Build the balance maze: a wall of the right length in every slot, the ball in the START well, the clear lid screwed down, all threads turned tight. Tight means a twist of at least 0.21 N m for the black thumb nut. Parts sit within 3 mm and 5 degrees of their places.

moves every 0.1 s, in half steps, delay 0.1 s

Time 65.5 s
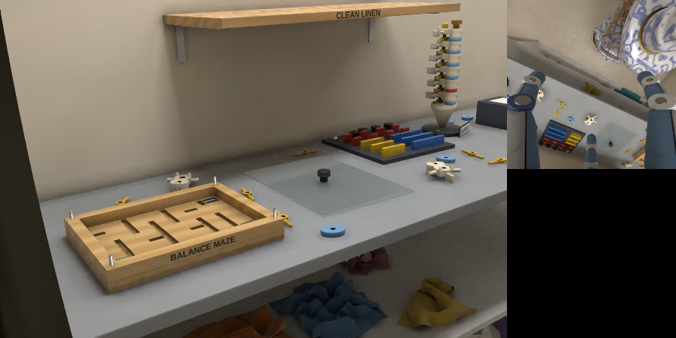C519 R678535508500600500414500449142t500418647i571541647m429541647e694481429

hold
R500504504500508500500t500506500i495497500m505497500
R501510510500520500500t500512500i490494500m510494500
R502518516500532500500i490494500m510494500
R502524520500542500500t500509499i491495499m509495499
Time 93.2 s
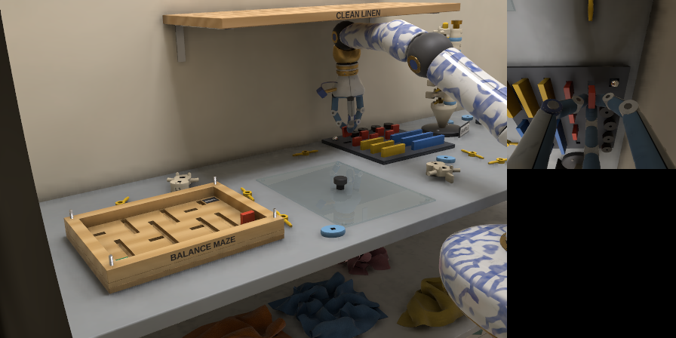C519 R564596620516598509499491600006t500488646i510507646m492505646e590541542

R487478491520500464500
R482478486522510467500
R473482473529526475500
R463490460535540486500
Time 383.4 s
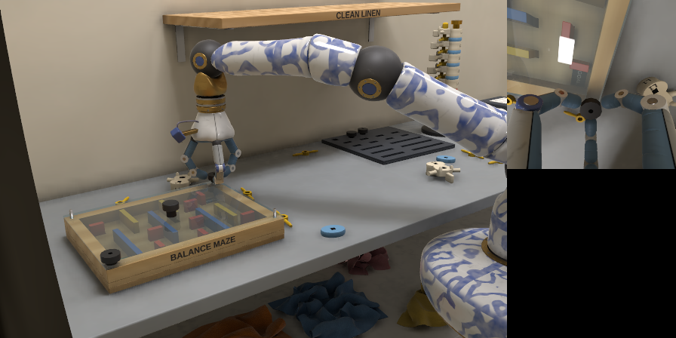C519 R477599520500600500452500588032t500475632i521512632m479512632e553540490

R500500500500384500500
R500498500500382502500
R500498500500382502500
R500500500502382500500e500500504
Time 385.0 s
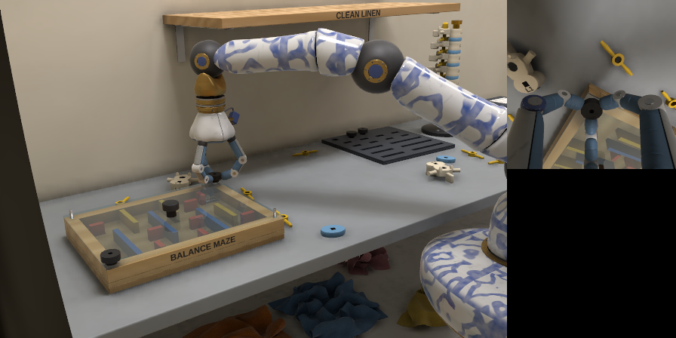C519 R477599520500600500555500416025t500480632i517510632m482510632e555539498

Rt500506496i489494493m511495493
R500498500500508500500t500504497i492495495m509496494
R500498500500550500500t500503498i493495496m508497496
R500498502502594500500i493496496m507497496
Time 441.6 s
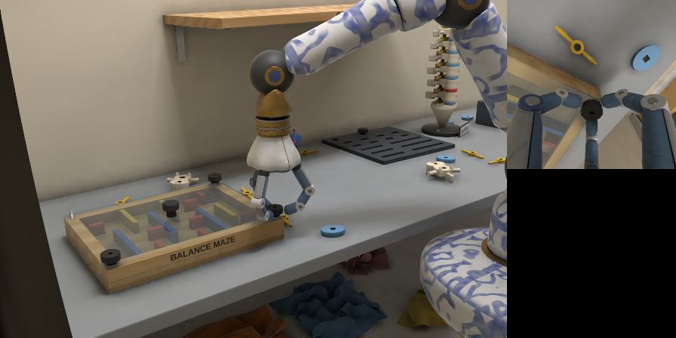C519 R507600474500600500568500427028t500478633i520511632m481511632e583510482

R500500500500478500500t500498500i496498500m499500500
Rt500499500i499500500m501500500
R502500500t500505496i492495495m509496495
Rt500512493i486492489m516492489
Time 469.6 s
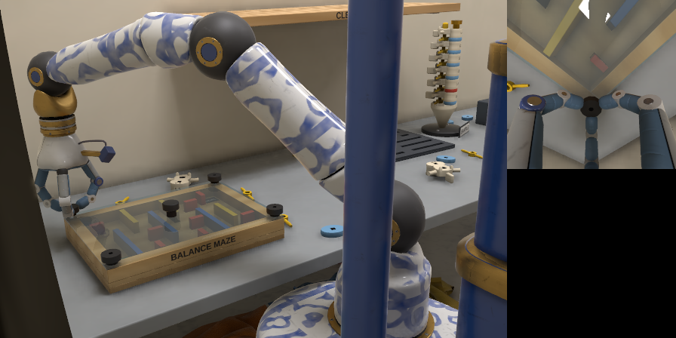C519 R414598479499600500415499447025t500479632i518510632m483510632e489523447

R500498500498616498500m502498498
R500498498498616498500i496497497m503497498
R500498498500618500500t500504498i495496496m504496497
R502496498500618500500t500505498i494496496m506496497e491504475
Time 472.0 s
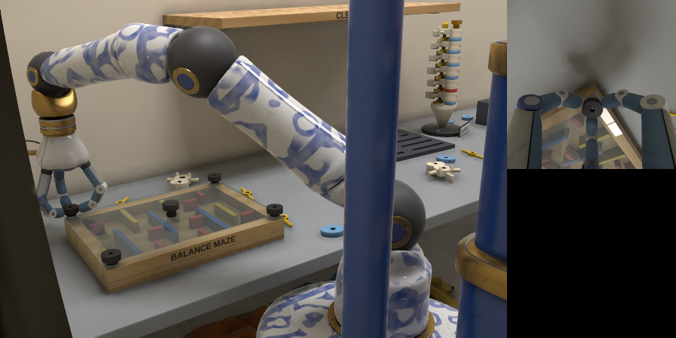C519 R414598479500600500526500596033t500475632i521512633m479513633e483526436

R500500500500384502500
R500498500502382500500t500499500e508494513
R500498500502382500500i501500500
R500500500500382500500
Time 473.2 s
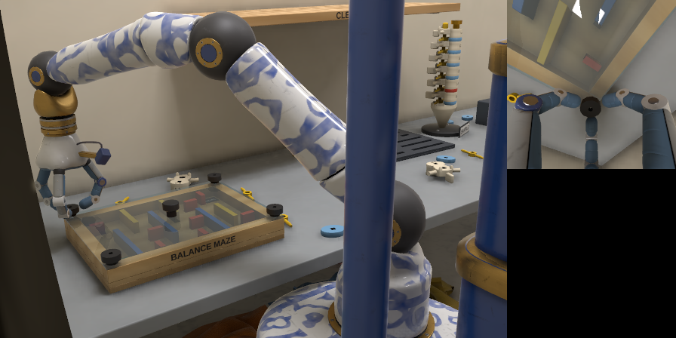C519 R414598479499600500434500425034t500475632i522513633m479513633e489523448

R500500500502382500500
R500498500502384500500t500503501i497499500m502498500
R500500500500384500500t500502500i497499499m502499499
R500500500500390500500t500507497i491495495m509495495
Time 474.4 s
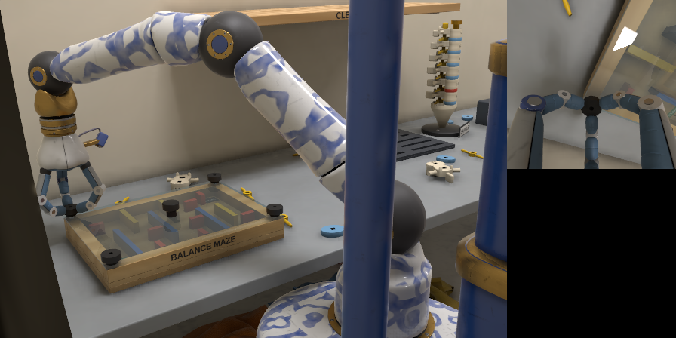C519 R414598479500600500523500403024t500480632i518511632m484510631e491523453

R502502502500614498500i493496496m505497497
R502502502500618498500
R502502502500618498500i494496496
R502502500498618498500t500503498
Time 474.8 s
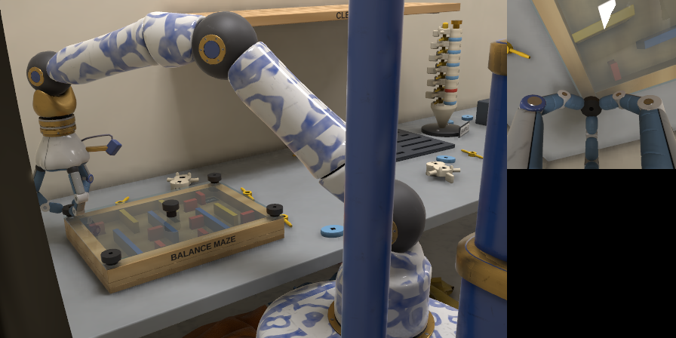C519 R414598479500600500438500421024t500480632i517511632m484510631e489523449

R502502500498618500500m504497498
R502502500500618500500t500503499i495496497
R502502500500618498500i494496497m504496498e489506475
R502502500500618498500i494496496m505496497
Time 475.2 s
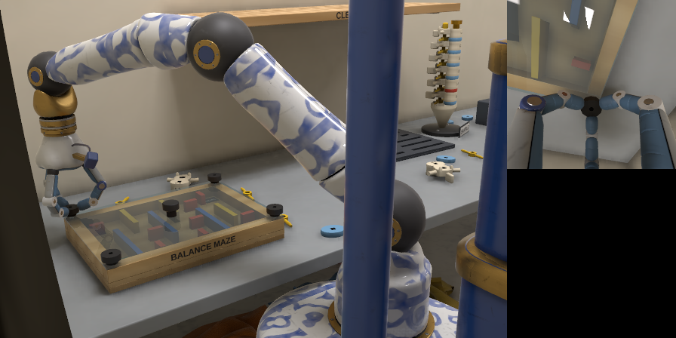C519 R414598480500600500401500488024t500480632i517511632m484510631e487524445

R502502500500618498500
R502502500500618500500
R500502498500618500500
R500502498500618500500
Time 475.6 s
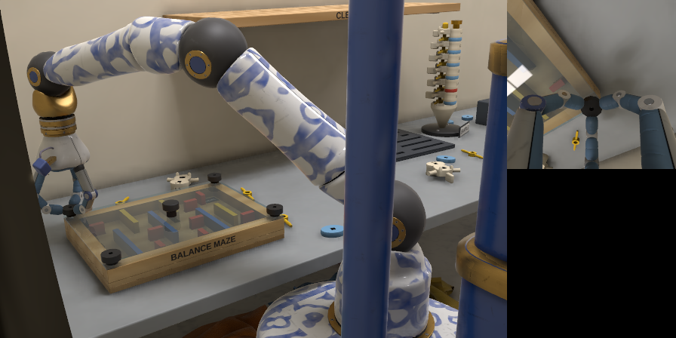C519 R414598480500600500438500578024t500480632i517511632m484510631e485525441

R500502498500618500500
R500502498500618500500
R500502498500618500500e487510475
R500502498500618500500
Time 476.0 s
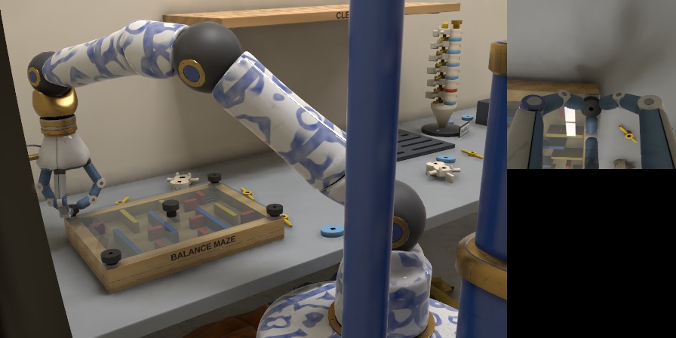C519 R415598479500600500512500599024t500479632i517511632m484510631e483526437

R500502498500616500500
R498502500500616500500
R498502500500618498500
R498502500500618498500
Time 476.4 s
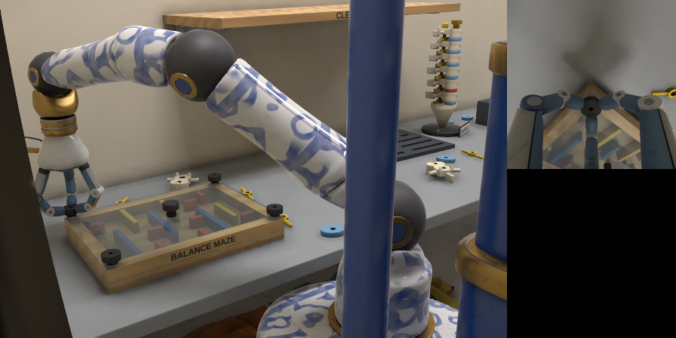C519 R415598479501600500590500543024t500480632i517511631m483510631e481528433

R498502500500618500500t500504498e485514477
R500502500502602500500t500503499i495497498m504497498
R498502500502518500500t500501499i498499499m501499499
R498502500500428500500t500499500i501500500m499500500
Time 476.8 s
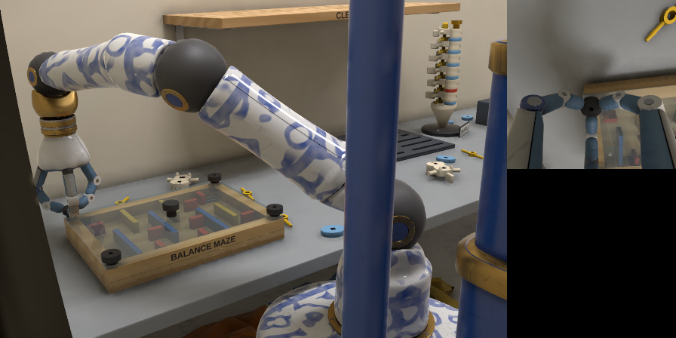C519 R414598479500600500600500498024t500480632i517512632m483510631e479530430

R500502500500388500500t500498500i502500500m499501500
R500502500500380500500t500498500m499501500
R500500500500382500500t500497500i502500500m498502500
R500498500500382500500i502501500
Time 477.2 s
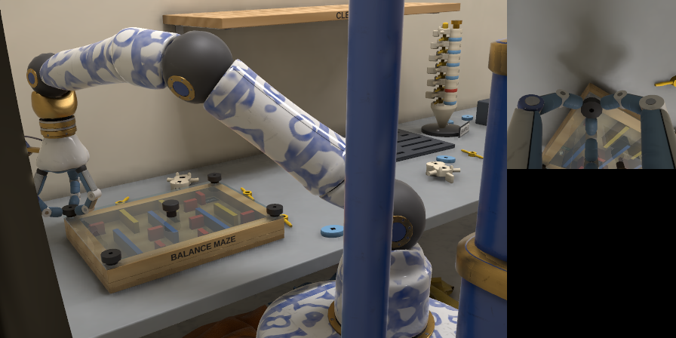C519 R414598479500600500566499575029t500477632i519512632m481511631e482527434

R500498500500382500500e508494515
R500500502498382500500
R500500500498382500500m499500501
R500498500500384502500t500499501i501500500m499501501
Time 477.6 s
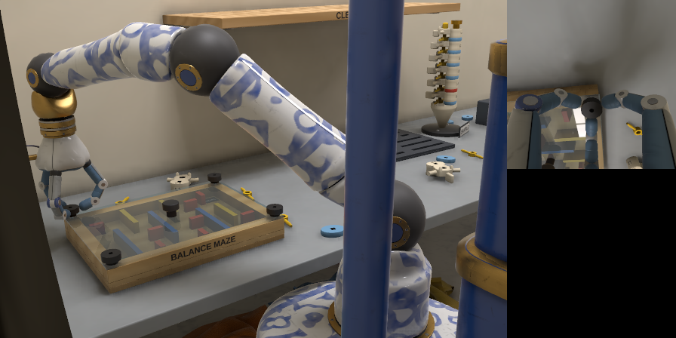C519 R414598479501600500482500598032t500475632i520513632m480512631e484526438

R500498500500384502500
R502498502500382500500m499501501
R500500502500382500500
R500500498500382500500e506498513
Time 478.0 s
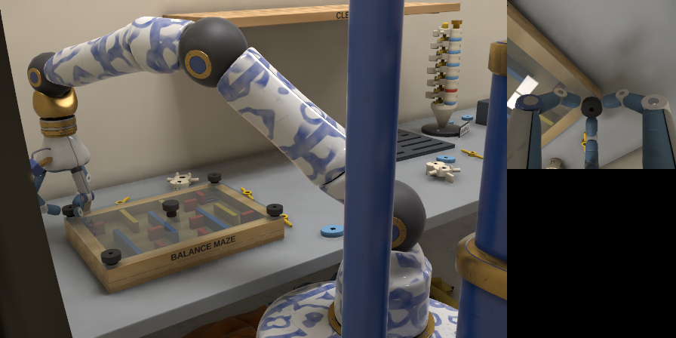C519 R414598479500600500412500547034t500474633i521513632m479513632e486524443

R500500498500384500500
R500500500500384500500
R500498502500382500500
R502498500500382500500
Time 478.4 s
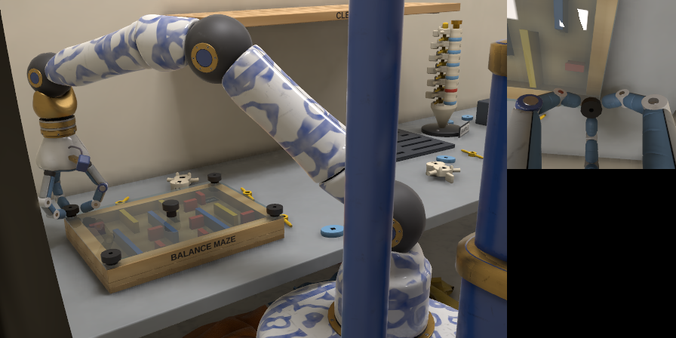C519 R414598479500600500408500460034t500474633i521513632m479513633e488523447

R502500500500382500500
R500500500500384500500
R500500500500384500500e504500514
R500500500500382500500t500504500i498499501m502498500
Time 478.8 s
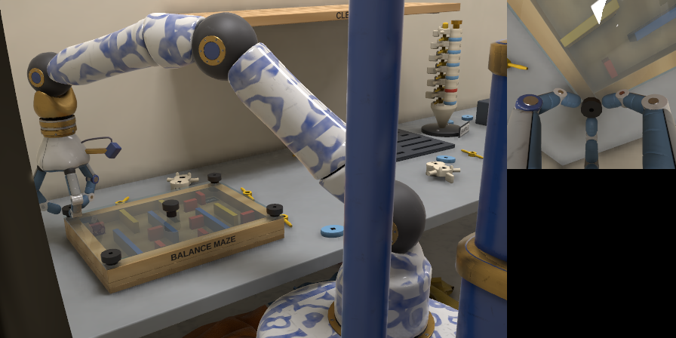C519 R414598479500600500485500401034t500475633i521513632m479513633e490523451

R500500500500382500500t500505500i496498501m504497500
R500500502500392500500i496497500
R500498500500434500500t500503498i495497497m505497497
R500498500500476500500t500507496i490494493m510494493
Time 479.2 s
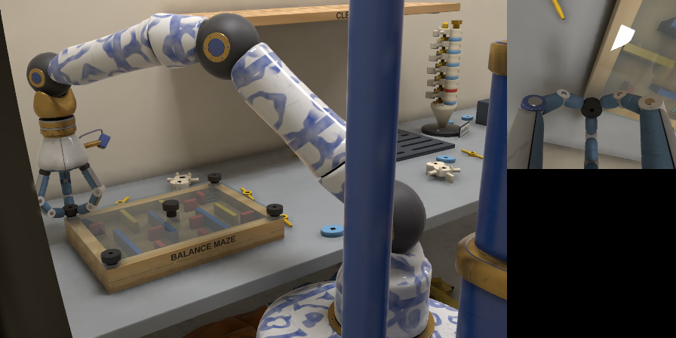C519 R414598479501600500546500411026t500479632i518511632m482510632e490524454

Rt500509494i488493491m513493491
Ri490494493m512494493
Rt500508496i490494494
Rt500507497i491494495m510495495
R500496498t500506497i492495495m509496495
R500496498t500505497i494496496m507497496
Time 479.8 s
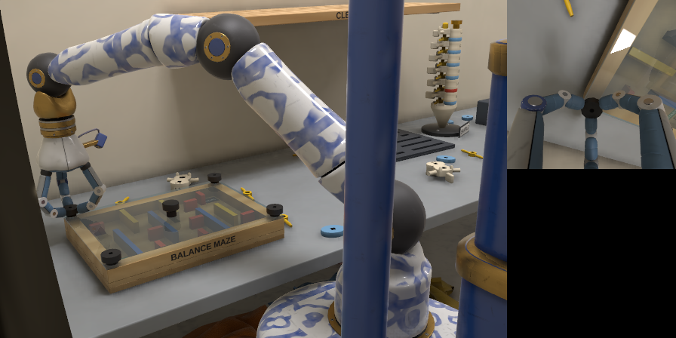C519 R414598479501600500547500412023t500480632i517510632m483509632e490524454

Rt500503498i495497497m505498497
Rt500502499i496498498m504498498
Ri497499499m503499498
Rt500502499
R500496500500528502500t500502499i498499499m502499499
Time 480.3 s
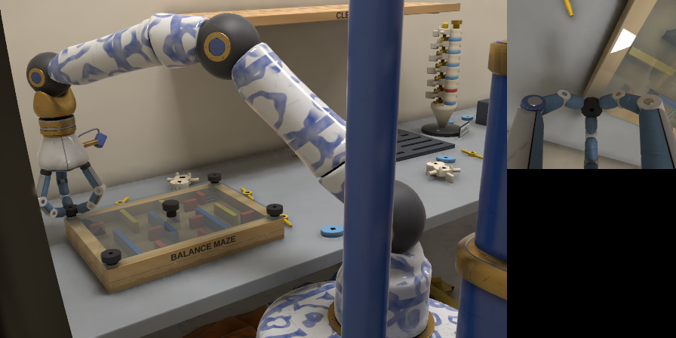C519 R414598479501600500547500412025t500479632i518510633m482510632e491524454

R500496498500574502500
R500498498498606500500t500501499i497500499
R500498500498616500500
R500498500500618498500t500502499i496501498
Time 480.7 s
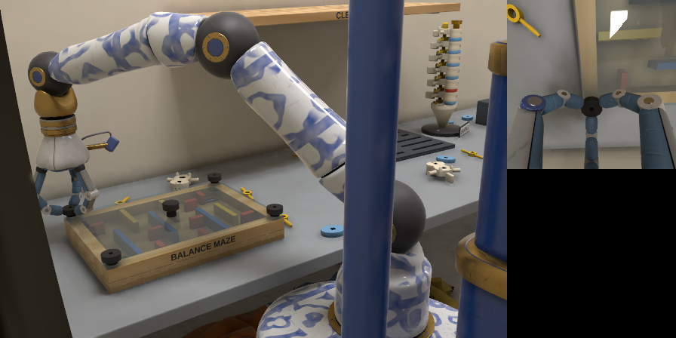C519 R414598479499600500478499402026t500479632i519510633m483510632e490523451

R500498498500618498500e489500473
R500500498500618500500m502498498
R500500500500618500500t500503498i496500498
R500500500498618498500t500504498i496499498m504497498
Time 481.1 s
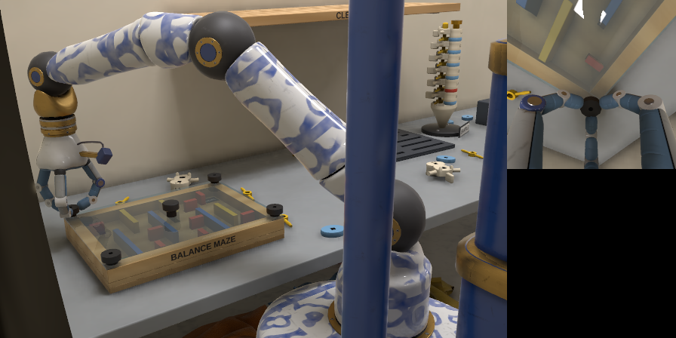C519 R414598479499600500410499456025t500479633i518511632m482510632e488523446

R500500500498618498500t500505498i495498498
R500498500500618500500t500505498m505497498
R500498500500618500500
R500500500500618500500t500504498i496498498m504497497e489508477
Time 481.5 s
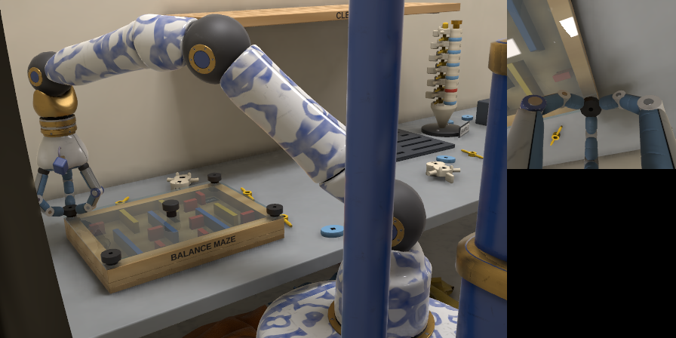C519 R414598479499600500410500544024t500480633i517511632m483510633e487524443

R500500500498616498500t500503498i497498498
R500500498498616498500i498499499m502498498
R500500500500618500500t500502499
R500500500500618500500m502498499
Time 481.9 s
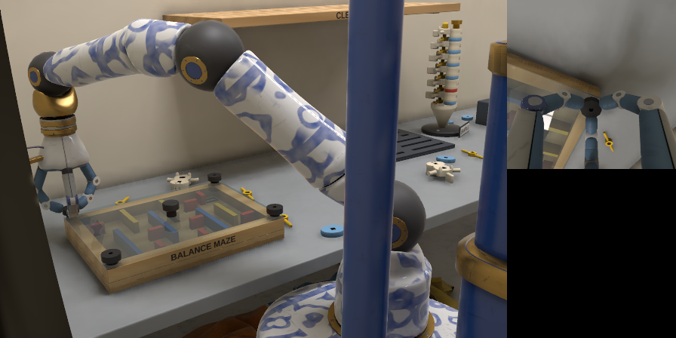C519 R414598479499600500478500598025t500480632i517511632m482510632e484525439

R500500500500618498500m503497499
R500500500500618498500t500503498i498498499m503496498e487510475
R500500498500618500500
R500500498500616500500
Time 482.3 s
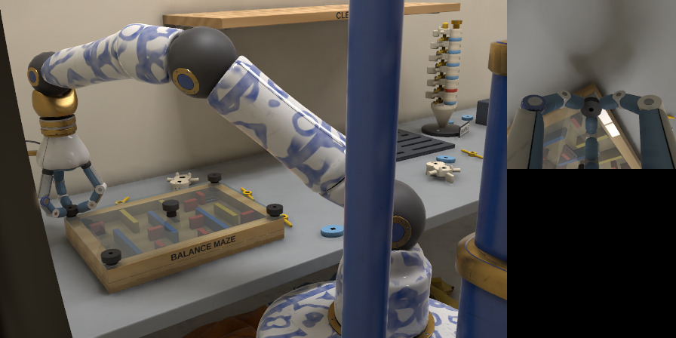C519 R414598479499600500563500578025t500480632i518511633m482510633e482527434

R500500500500616498500t500502499i497498499
R500500500500618498500
R500500498500618500500e488516479
R500500498500564500500t500501499i499499499m501498499
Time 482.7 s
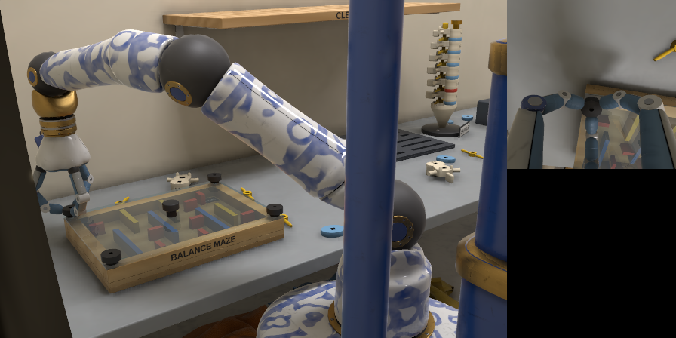C519 R414598479500600500600500499025t500480632i518511633m482510632e480530430

R500500498500468500500t500500499i500500499m500500501
R500500500500404500500t500499500i500501500m499501500
R500500500500384500500t500498500i501500500m498501500
R500500500500380502500t500498500i502500500m498502500
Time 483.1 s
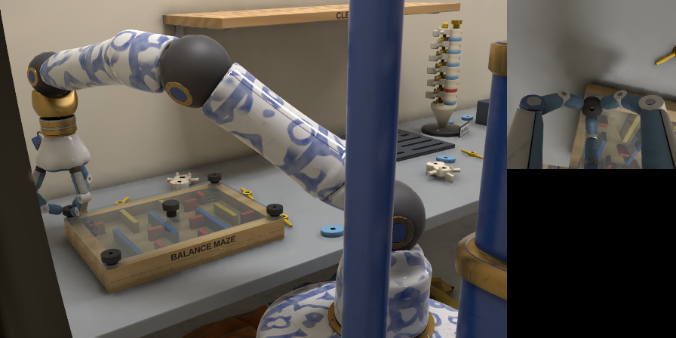C519 R414598479500600500587500549027t500479632i519512633m481511633e481529433

R500498500500380502500t500497500i503501500m497502500
R502498500500382500500i503501500e508492513
R500500502500384500500
R500500500500384502500t500499500i501500500
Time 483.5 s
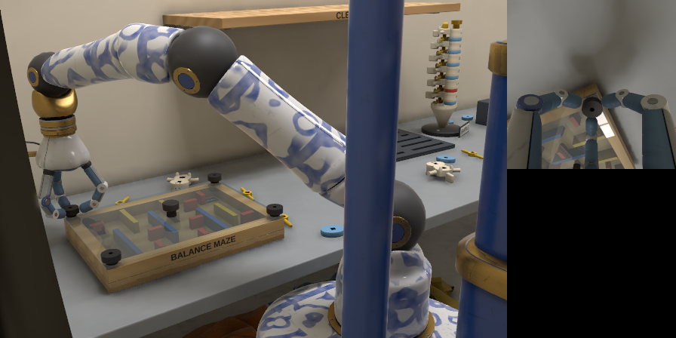C519 R414598479500600500516500599033t500476632i522513633m479512633e483526436

R500498502500382502500
R500498500502382502500
R500500500500384502500
R502500500500384500500
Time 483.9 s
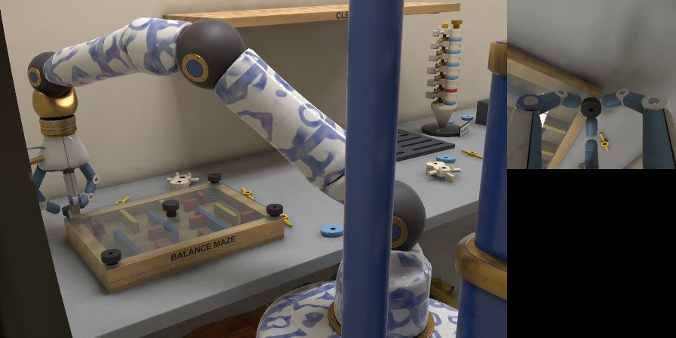C519 R414598479499600500433500574034t500475632i522513633m478513633e486524441

R500500500502382500500
R500498500500382500500
R500498500500382500500e506498513
R500500500500384502500
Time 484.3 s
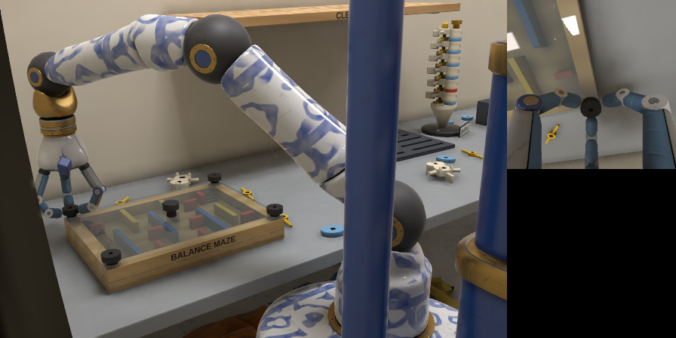C519 R414598479500600500402500482034t500475632i522513633m478513633e487523445

R500500498500384502500
R502500502502382500500
R500500500502382500500
R500500500500382500500
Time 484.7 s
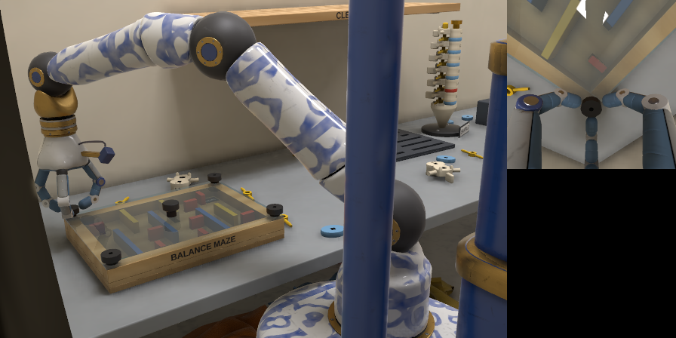C519 R414598479500600500443500418034t500475632i522513633m478513633e489523449

R500500500500384500500
R500498500500384502500t500505501i495497500m504497500
R502498500500382502500t500504499i494497497m506497497e508500513
R502500502502408502500t500502500i498499500m502499500
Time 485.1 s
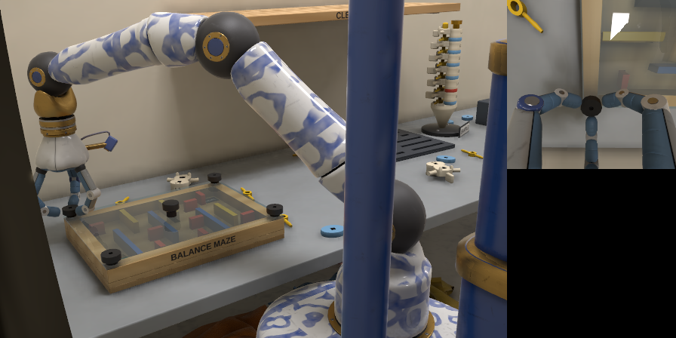C519 R414598479500600500529500404028t500478633i519511633m481511633e491523453

R500500500500458500500t500501499i498499499m502499499
R500498498500490500500t500506497i492495496m508496496
Rt500511493i486491490m514492490
Rt500508495i490494493m510494493
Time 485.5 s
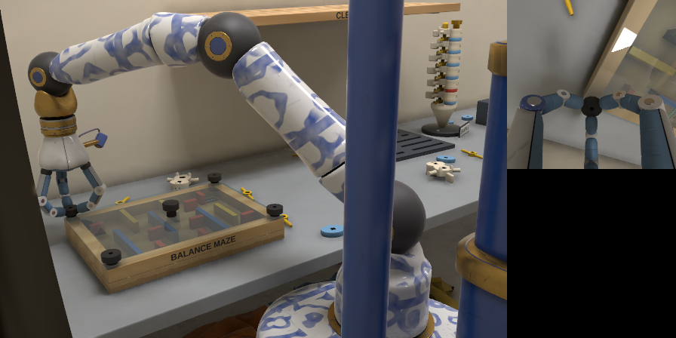C519 R414598479500600500547500412024t500479632i517510632m483509631e491523454

Rt500506497i492495495m508496495
R500498500500510500500t500504498i494497497m506497497
R500500500500550498500t500503498i495497497m505498497
R500502502500594498500m504498498
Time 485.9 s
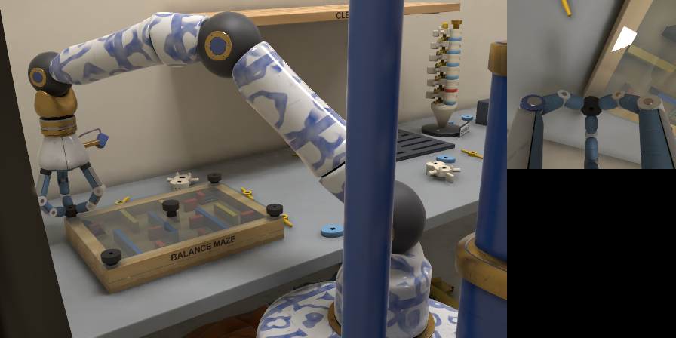C519 R414598479500600500532500405024t500479632i517510632m483509631e491523453

R500502502500614500500t500503498i495498497
R502500500500618500500
R502500500500618498500i494497497
R500502500500618498500t500504498m505497497
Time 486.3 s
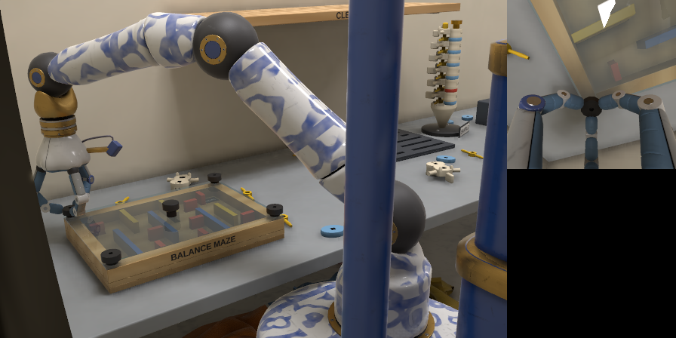C519 R414598479500600500447500415024t500479632i517510631m483510631e489523450

R500502500500618500500
R500500500500618500500e491500475
R500500500500616500500i493497496
R500500500500616500500
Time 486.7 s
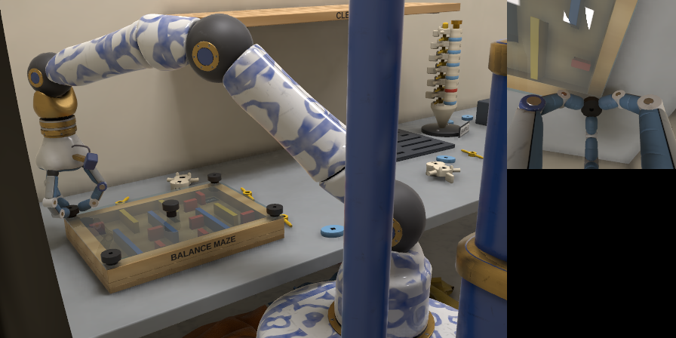C519 R414598479500600500401500489024t500479631i517510631m483510631e487523445

R500500500498618500500
R500502500500618500500m506496497
R500502500500618498500
R500500500500618498500
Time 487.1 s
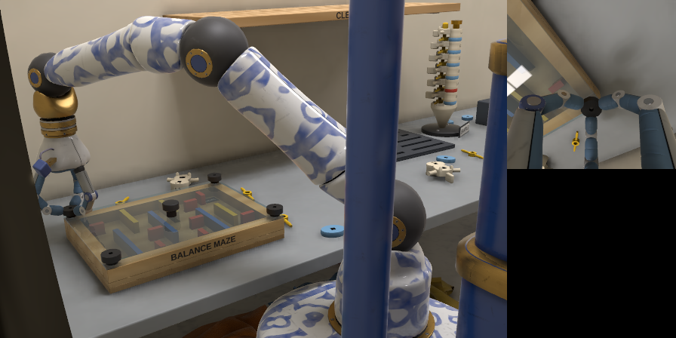C519 R414598479500600500430500571024t500479631i517510631m483509631e485525441

R500502500500616500500e489508475
R500502500500616500500
R500502500500618500500
R500502500500618500500
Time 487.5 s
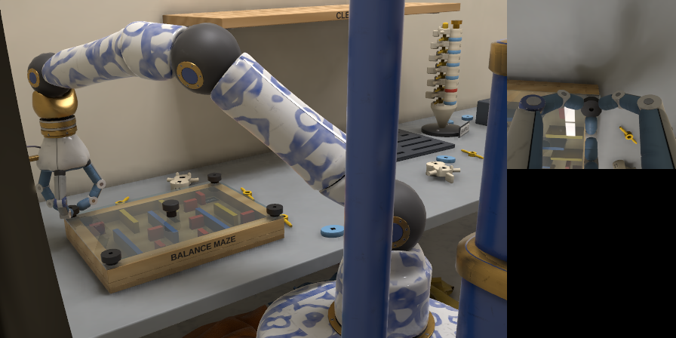C519 R415598479500600500523500597024t500479631i517510631m483509631e483526437

R498502500500618500500
R498502500500618500500
R500502500500618500500
R500502500500616500500e485516477
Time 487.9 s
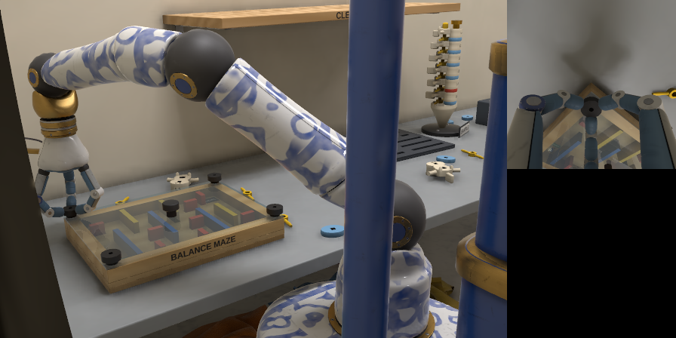C519 R415598479500600500590500543024t500479631i517510631m483509631e481528433

R498502500500616498500
R498502500500602498500t500503499i495497498m505498498
R500502502500522500500t500501499i498499499m502499499
R500502502500436500500t500499500i501500500m499500500
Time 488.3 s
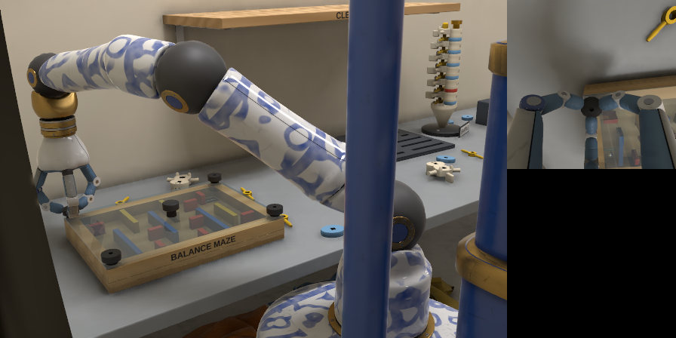C519 R414598479500600500600500497024t500479631i517510631m483509631e479531430

R500502502500398500500t500498500i501500500
R500502500500390502500t500498500i502500500m499501500
R500500500500388502500t500497500i502501500m499502500
R498498500500390502500t500498500
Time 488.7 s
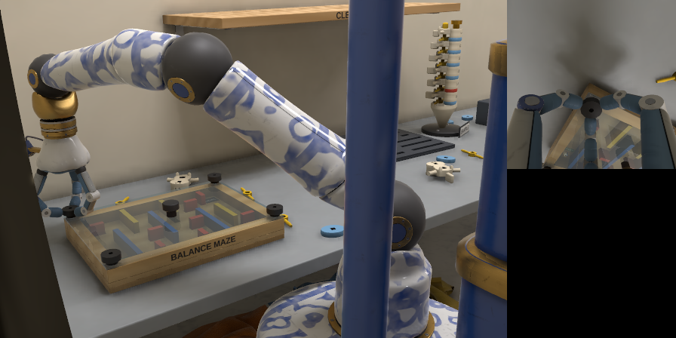C519 R414599479500600500571500570029t500477631i519511632m481510632e482528434

R500498500500390500500i502500500e507492511
R500500500500390500500i501500500m499501500
R500500500500392500500
R500498502500392502500m499501500
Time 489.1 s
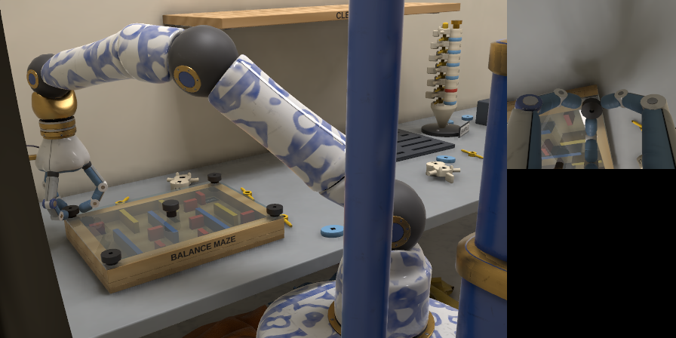C519 R414599479500600500496500600031t500475631i520512631m480511632e483526437

R500498500500390502500t500500501i501501501m499501501
R502500500500390500500
R502500500500392500500t500499501
R500500500500392500500
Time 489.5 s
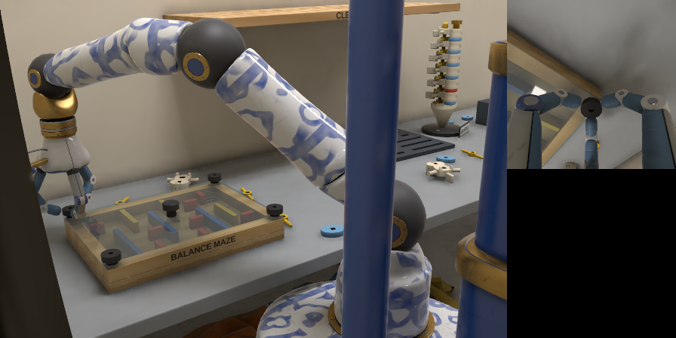C519 R414599479500600500423500564033t500475632i521512632m479512632e486524442

R500498500500392500500i501500500e504498514
R500498500500392500500
R500500500500390500500
R500500500500390500500
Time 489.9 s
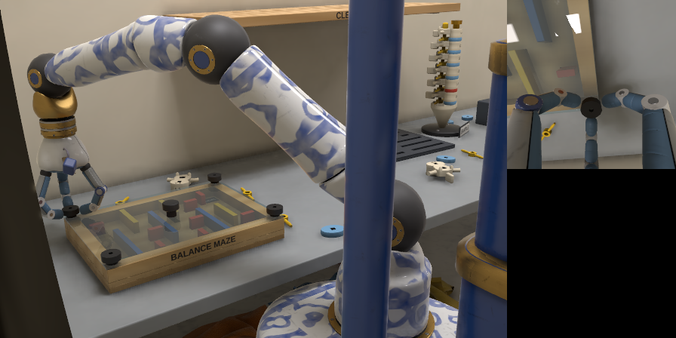C519 R414599479500600500403500475034t500475633i522512632m479512633e487524445

R500498500500392500500
R500498500500392500500
R500500500500392502500
R502500500500390502500
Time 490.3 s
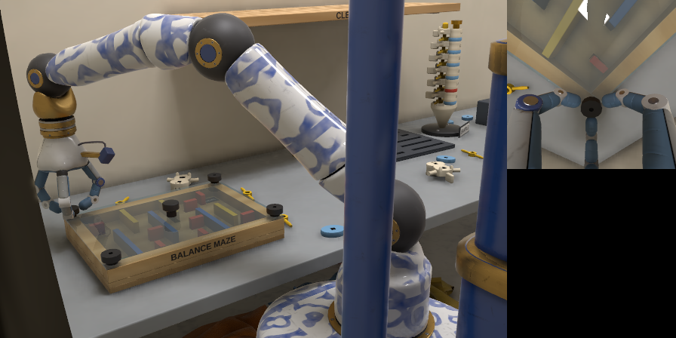C519 R414599479500600500444500417034t500475633i522512632m479512633e489523450

R502500500500390500500e505500511
R500500500500392500500t500503500i498499500m502499500
R500500500500392500500t500505500i496498500m504498500
R500498500500398500500t500505500
